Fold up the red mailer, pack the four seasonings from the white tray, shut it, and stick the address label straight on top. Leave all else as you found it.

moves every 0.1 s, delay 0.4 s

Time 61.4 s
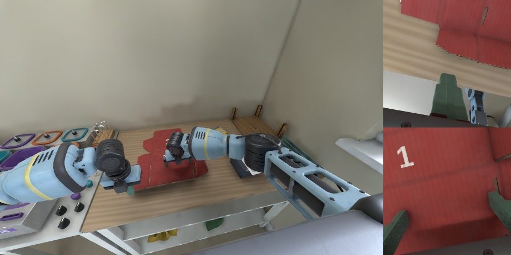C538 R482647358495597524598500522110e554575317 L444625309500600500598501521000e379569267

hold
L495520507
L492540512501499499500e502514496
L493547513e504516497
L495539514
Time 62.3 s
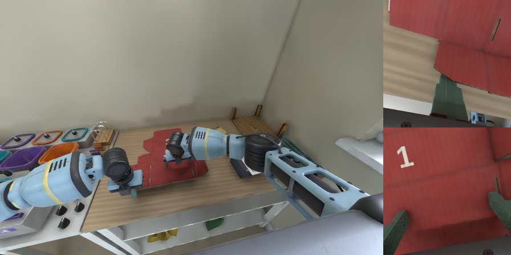C537 R482647358494597525598500522110e554576317 L441641314501600501598499522000e381575267

L512487529
L518489523
L523495519
L526501516
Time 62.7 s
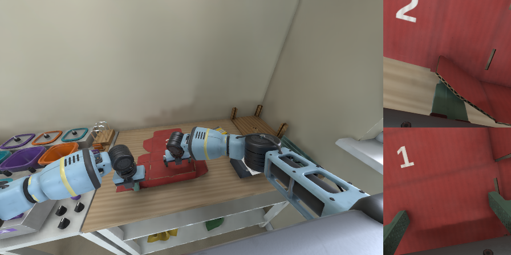C538 R482647357495597524598500522110e555575317 L440643325501600500598499522000e386576271

L527507510e522502514
L526512503
L520512497
L514510495
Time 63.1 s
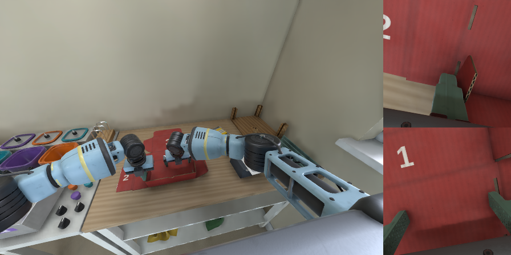C538 R482647358495597524598500522110e554575317 L450640334500600501598500522000e396576279

L507506497
L501503502
L488499517502500500500
L476497531505500501500
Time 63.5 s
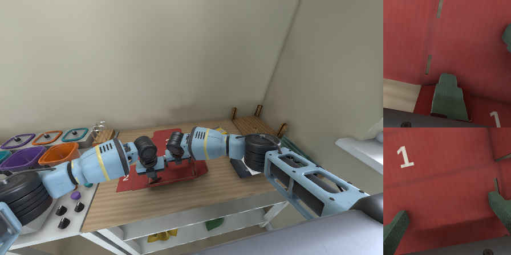C538 R482647358495597524598500522110e554575317 L459644333500600501598500522000e402578282

L469496536506500501500
L466497535505500501500
L463499531505500501500e494492500
L461501528504500501500
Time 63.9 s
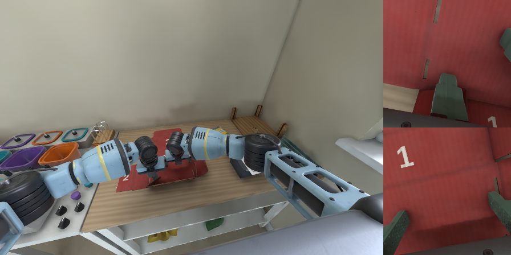C538 R482647358495597524598500522110e554575317 L455643339500600505598499522000e401577282

L460502526503500501500
L460502525503500501500
L460502524504500501500
L463504523504500501500
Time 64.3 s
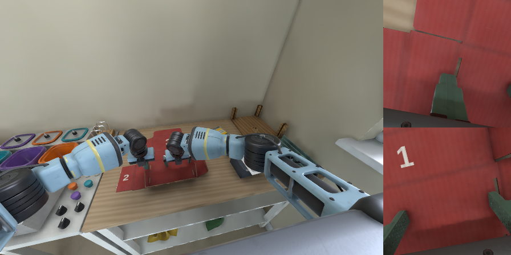C538 R482647358495597524598500522110e554576317 L439642352498599512598499522000e399574282

L477511515
L493517506
L500514502
hold
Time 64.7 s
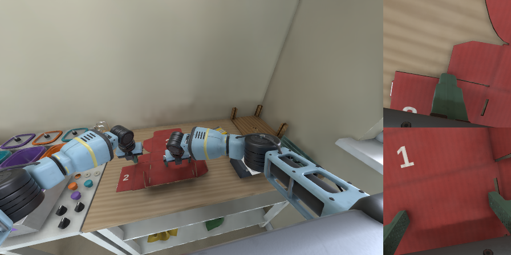C538 R482647358495597524598500522110e554576317 L422643362497599517598499522000e398574282

L500502502
hold
hold
hold
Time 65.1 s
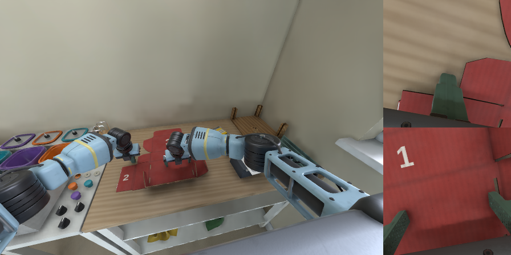C538 R482647358495597524598500522110e554576317 L421647363496598518598500522000e400576282

L500503502
L500504502
hold
L500505501
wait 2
L504504502
L508504502499501500500
L511504503
L510503503500501499500
L508501503
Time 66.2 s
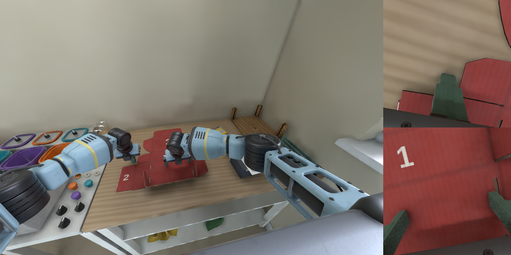C537 R482647358495597524598500522110e554576317 L421647363496598518598500522000e400576282

L504498503
L505493503
L506489503
L508486504e498490503
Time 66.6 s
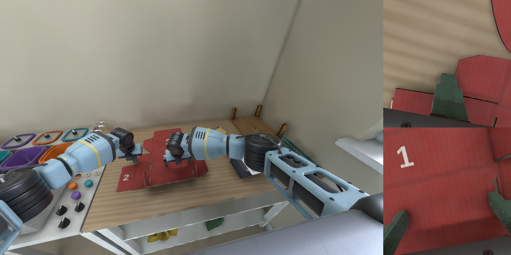C538 R482647358495597524598500522110e554576317 L423647363496598517598501521000e401576283

L511484504
L517482505
L522482507
L529486508
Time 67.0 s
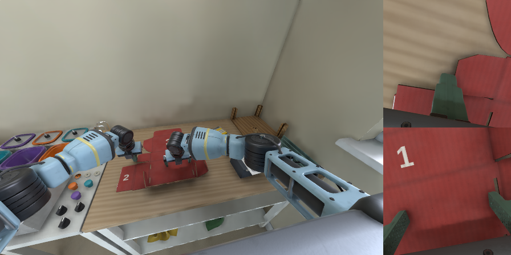C537 R482647358495597524598500522110e555576317 L424642363496598517598501521000e400573283

L533491509
L533499509499500499500
L529502509498500499500
L527510508497500499500
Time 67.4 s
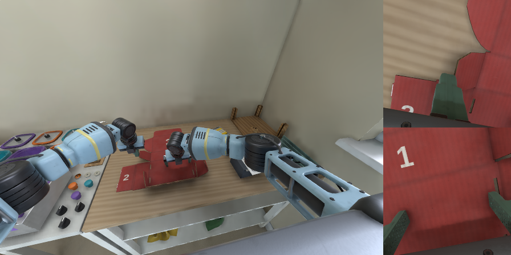C537 R482647358495597525598500522110e555576318 L431633365496598518598500521000e403569286

L524517507
L518521505
L511524504
L505525503
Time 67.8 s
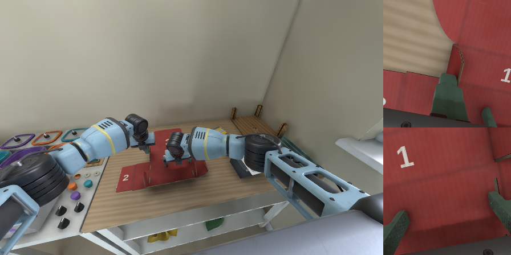C538 R482647358495597524598500522110e554575317 L445634367497599515598500520000e414570290

L502522503
L500514502
L498503501
L493486496501500500500e478491498
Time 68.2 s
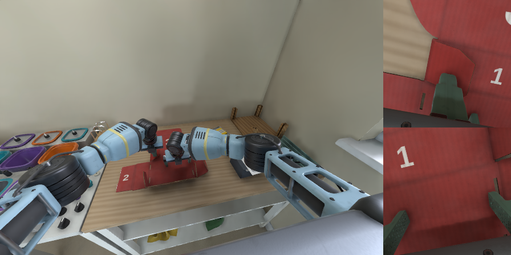C538 R482647358495597524598500522110e554575317 L451644369497599514598500520000e422574291

L486469488e458483494
L479467479502500500500e449484487
L475479470
L471491466
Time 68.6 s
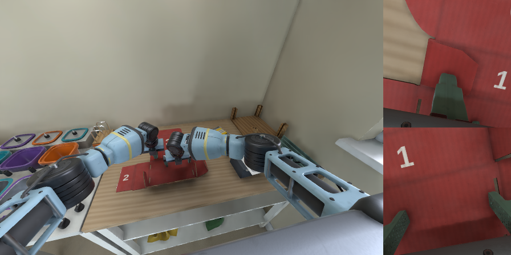C538 R482647358495597524598500522110e554575317 L450643367497599515598500521000e420574291

L468502465
L463511470
L459515478
L457517483e471501475
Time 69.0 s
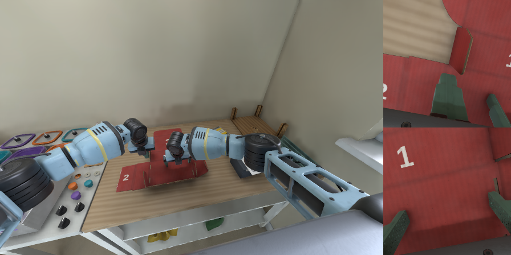C538 R482647358495597524598500522110e554576317 L440632356497598518598499520000e398570283

L456518484
L456518484
L459518485
L474520491
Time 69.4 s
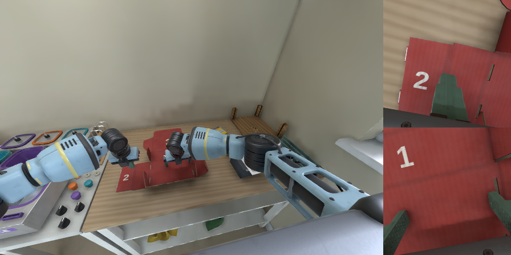C538 R482647358495597524598500522110e554575317 L423637344497598518598499520000e383571271

L491521499
L500514502
L501506502
hold
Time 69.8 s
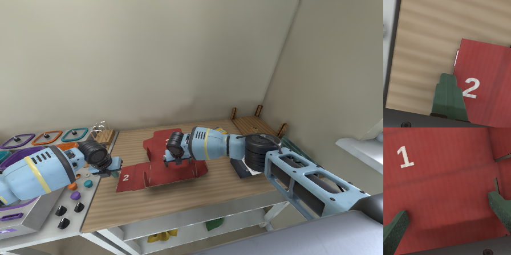C537 R482647358495597524598500522110e555575317 L407645337497598518598499521000e375573261

hold
L504505503
L508504504
L510504505
L509504505
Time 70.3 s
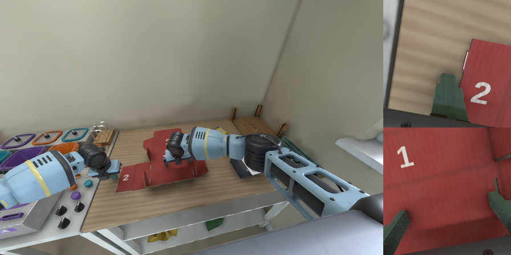C537 R482647358494597525598500522110e554576317 L407647337497598518598499521000e376574261

L508504504
L507504504
L506501503
L505498503
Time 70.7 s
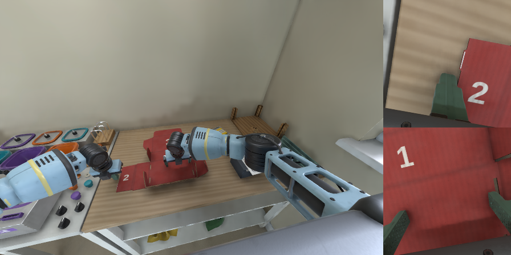C537 R482647358495597525598500522110e555575317 L409647338496598517598500521000e377574262

L506493503
L507489504
L509486504e500491503
L512483505
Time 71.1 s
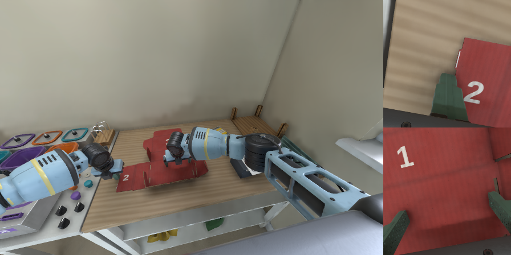C538 R482647358495597524598500522110e555575317 L410647338496598517598500521000e377574263

L517481506
L522482507
L529485508
L534489509
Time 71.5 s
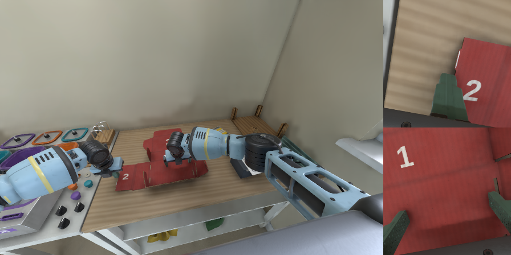C538 R482647358495597524598500522110e555575317 L411641338496598517598501521000e377571264

L536498510499500498500
L532503510
L529508509498500499500
L526514508498500499500e520505516
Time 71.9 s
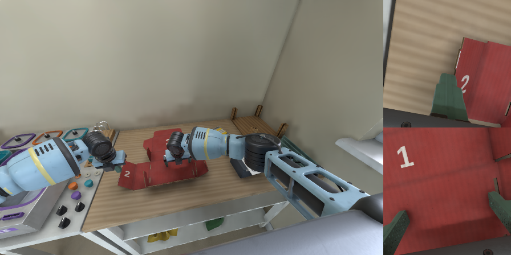C537 R482647358495597525598500522110e555576317 L421632341496598517598500521000e380569268

L522520507
L517522506
L510518504499500500500
L505511503
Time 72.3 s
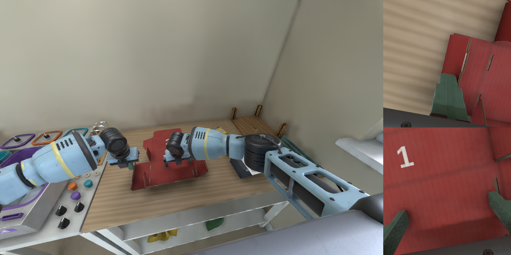C537 R482647358495597524598500522110e554575317 L432634343497599515598500521000e388571275

L502506502
L500501501
L492484500501500500500
L483468499503500500500
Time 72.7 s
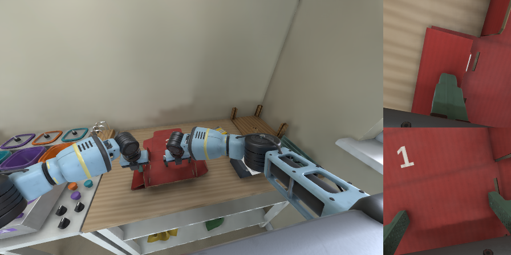C538 R482647358495597524598500522110e554575317 L438641344497599514598500521000e393574278

L472468496
L464480494501500500500
L462498494e478493482
L467517495
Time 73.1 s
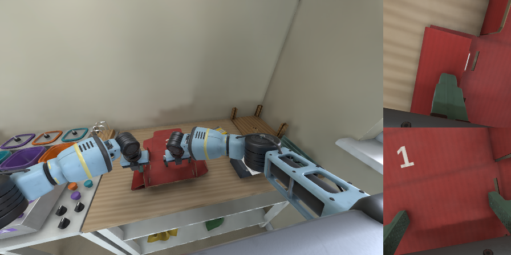C538 R482647358495597524598500522110e554575317 L437637344497599516598500521000e388571276

L480534498
L493543501
L501539502
L501527502
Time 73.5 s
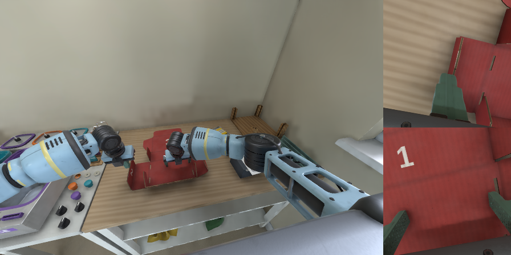C538 R482647358495597524598500522110e554576317 L422630341497598518598499521000e379568268

L501514502
L500506502
hold
hold
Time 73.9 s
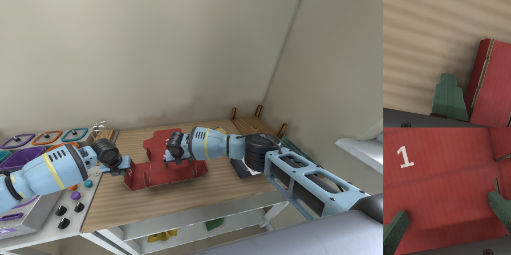C538 R482647358495597524598500522110e554575317 L419646340497598518598499521000e381575267

L508505503
L515504505
L520504506
L518503506e508500508
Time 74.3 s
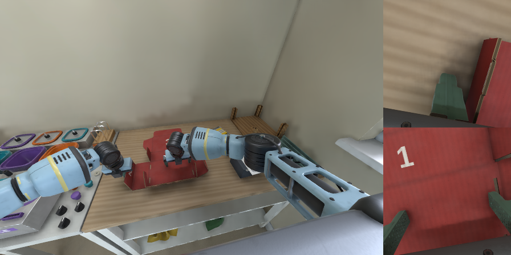C537 R482647358495597525598500522110e554576317 L419647341496598518598500521000e381575267

L512501504
L507497503
L503491503
L505486503
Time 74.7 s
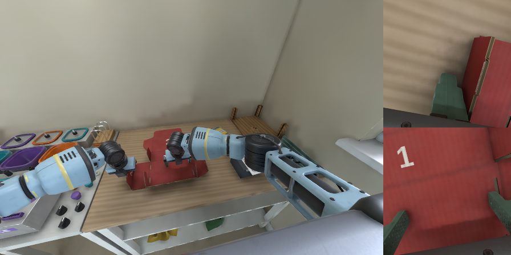C537 R482647358495597525598500522110e555576317 L424647341496598517598501521000e384576270

L508482504
L512478504
L518477506
L523478507
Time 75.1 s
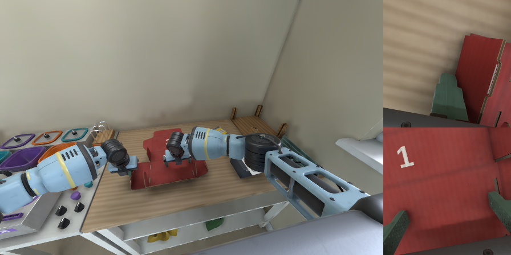C538 R482647358495597524598500522110e555575317 L426643342496598517598500521000e384574271

L529482508
L527486508
L501486502e498490502
L474480497500501500510
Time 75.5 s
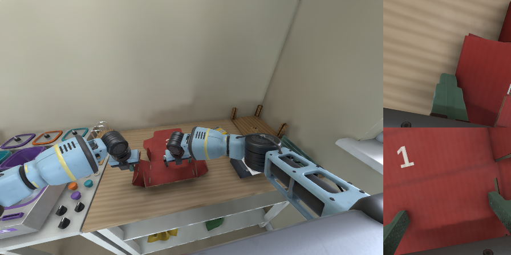C537 R482647358495597524598500522110e555576317 L432633343496598517598500521000e386571274

L473473499500504500507
L489472505499510501520
L502481513498520503500
L508493519498528504527
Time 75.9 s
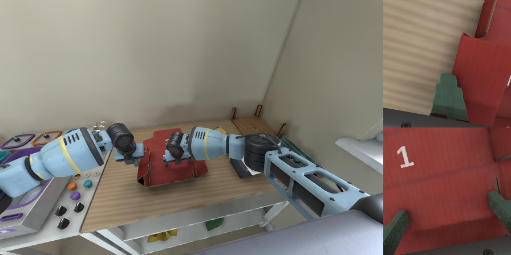C538 R482647358495597524598500522110e554575317 L432625343496598518598500520000e385566274

L509500521498531504500
L508503521498532505515
L508504521498532505500e518495515
L509504521498533505515e519494514
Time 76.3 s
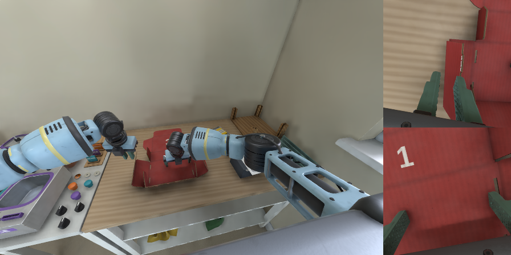C538 R482647358495597524598500522110e554575317 L431616347497598517600504493034e386562276

L509503521498533504500
L508504521498532504516
L508505521498532505500
L509504521499532505516
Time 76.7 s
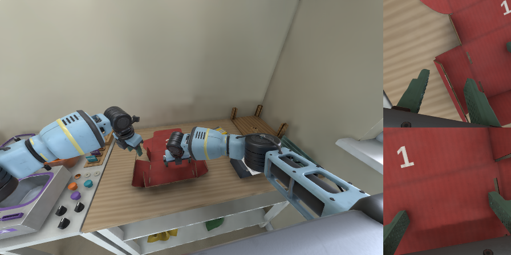C538 R482647358495597524598500522110e554576317 L436617356498599515580511441063e394560283

L509503521499533505500
L507503519498530504500
L504503513499519503500
hold
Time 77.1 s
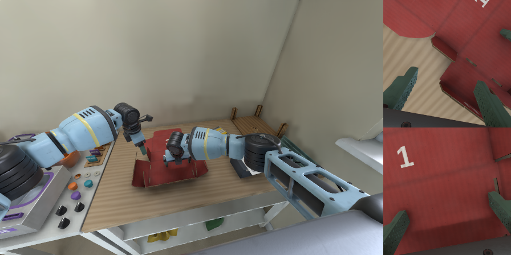C538 R482647358495597524598500522110e554575317 L440618365498599514543513411093e404560288

hold
L499502502
L500506502
L500524501
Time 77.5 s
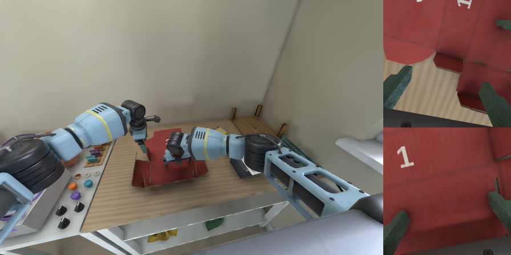C538 R482647358495597524598500522110e554575317 L442619368497599513520513403093e412560291

L500543501e506518499
L500552500e509522499
L501547499499500500500e509521499
L502524491497500499500e499511497
